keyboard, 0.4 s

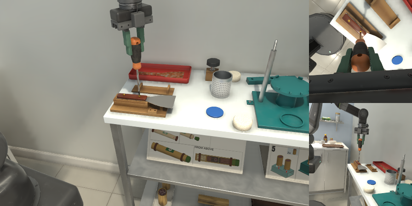R -72 270 671, 0 100 0, 83 0 56, 31. Base. Camera 492, -3 58 82, 100 5 0

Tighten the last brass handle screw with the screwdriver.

> d1 f3 q38 x9
